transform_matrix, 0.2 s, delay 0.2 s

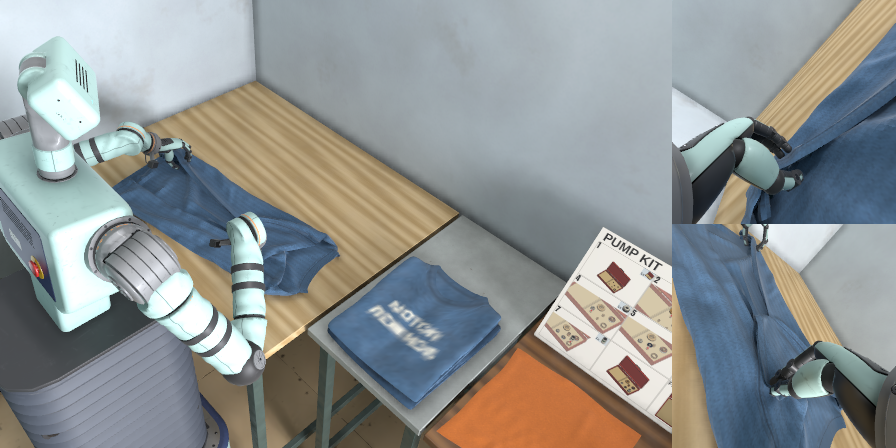R 396 -88 45, 0 0 -100, 79 61 0, 0, tips 13 36 106, 19 42 106, 6 42 107. L 467 354 36, 24 1 -97, -97 -4 -24, 27, tips 13 -22 104, 18 -60 105, 3 -62 105. Base. Camera -218 -955 1174, 52 50 -69, 72 -69 5
right matrix: -0.607 0.795 0.003 0.396 0.795 0.607 0.000 -0.088 -0.002 0.002 -1.000 0.045; gripper: 0.000; thumb: 0.013 0.036 0.106; index: 0.019 0.042 0.106; middle: 0.006 0.042 0.107
left matrix: 0.043 -0.969 0.243 0.467 -0.999 -0.041 0.014 0.354 -0.003 -0.243 -0.970 0.036; gripper: 0.027; thumb: 0.013 -0.022 0.104; index: 0.018 -0.060 0.105; middle: 0.003 -0.062 0.105
base: 0.000 0.000 0.000

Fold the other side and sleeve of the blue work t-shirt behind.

right matrix: -0.607 0.795 0.003 0.396 0.795 0.607 -0.001 -0.088 -0.003 0.002 -1.000 0.045; thumb: 0.015 0.060 0.094; index: 0.016 0.028 0.099; middle: 0.004 0.032 0.101
left matrix: 0.042 -0.969 0.243 0.463 -0.999 -0.040 0.013 0.354 -0.003 -0.244 -0.970 0.035; gripper: 0.018; thumb: 0.013 -0.025 0.104; index: 0.018 -0.055 0.105; middle: 0.003 -0.056 0.105
